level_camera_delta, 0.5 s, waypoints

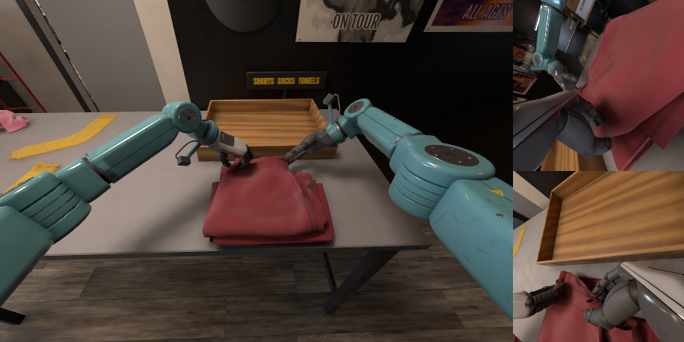R 92 376 461, -83 27 -48, -11 77 63, 28, tips 16 25 125, 21 68 125, 3 68 125. L -63 404 463, -1 94 34, -100 0 -4, 26, tips 15 -27 124, 21 -68 126, 4 -68 125. Base. Head 0 43. Camera 1277, 0 68 73, 100 0 0

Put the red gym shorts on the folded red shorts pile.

R500500500t500499500i500500501m501501501 L499502500500500501483t500492500i500512499m500509500
